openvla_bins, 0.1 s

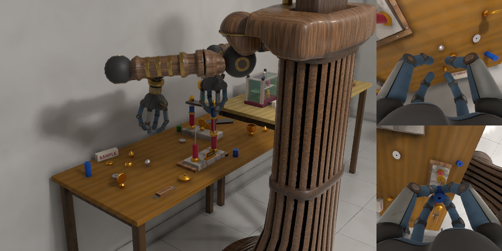R 126 -81 2273, 1 93 36, 30 34 -89, 24, tips 0 -21 179, 22 0 179, 0 22 179, -22 0 179. L -176 14 2194, -11 94 33, -26 30 -92, 46, tips 0 33 179, 33 0 179, 0 -33 179, -33 0 179. Base. Camera 1713, -1 -93 -36

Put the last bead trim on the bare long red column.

129 130 127 129 128 127 11 128 128 128 128 128 128 128 128 128 128 128 128 111 134 131 128 126 125 60 128 128 128 128 128 128 128 128 128 128 128 128 128 128 128
